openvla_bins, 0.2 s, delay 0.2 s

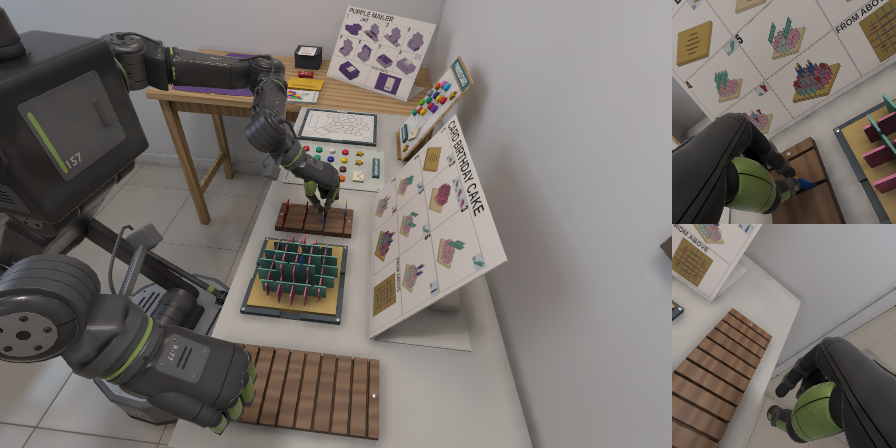R -132 203 398, -4 71 70, 99 11 -5, 2, tips 15 34 125, 16 59 125, 6 44 74, -10 41 66, -21 39 59. L -28 -38 776, 3 71 70, -100 3 2, 0, tips 15 -39 124, 16 -52 126, 6 -44 68, -10 -41 60, -22 -40 55. Base. Camera 591, 5 -71 -70

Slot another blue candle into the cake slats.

128 128 128 128 128 128 7 128 128 128 128 128 128 128 128 128 128 128 128 128 128 128 123 124 103 128 128 128 0 128 128 128 128 128 128 128 128 128 128 128 128 128 128 128 128 128 128
